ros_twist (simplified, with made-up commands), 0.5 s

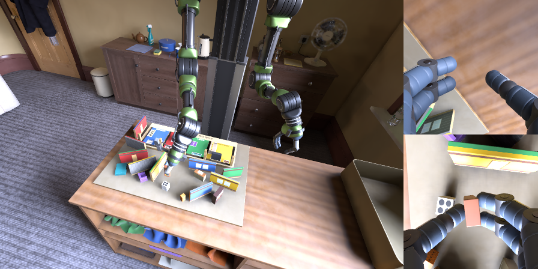R 670 -95 122, -1 -35 -94, -99 -11 6, 9, tips 0 -12 145, 12 14 147, -12 14 147. L 435 396 204, 0 0 -100, 56 83 0, 30, tips 0 24 145, 12 -23 147, -12 -23 147. Base. Camera 1146 147 825, -72 -15 -68, -28 96 8

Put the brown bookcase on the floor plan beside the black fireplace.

right_twist: {linear: {x: -0.018, y: 0.019, z: 0.056}, angular: {x: 0.20, y: 0.04, z: -0.21}}
right_gripper: {position: 0.000}
right_thumb: {thumb_x: 0.000, thumb_y: 0.000, thumb_z: 0.000}
right_index: {index_x: 0.000, index_y: 0.000, index_z: 0.000}
right_middle: {middle_x: 0.000, middle_y: -0.003, middle_z: -0.002}
left_twist: {linear: {x: 0.000, y: 0.000, z: 0.000}, angular: {x: 0.00, y: 0.00, z: 0.00}}
left_gripper: {position: 0.030}
left_thumb: {thumb_x: 0.000, thumb_y: 0.000, thumb_z: 0.000}
left_index: {index_x: 0.000, index_y: 0.000, index_z: 0.000}
left_middle: {middle_x: 0.000, middle_y: 0.000, middle_z: 0.000}
cmd_vel: {linear: {x: 0.000, y: 0.000}, angular: {z: 0.000}}
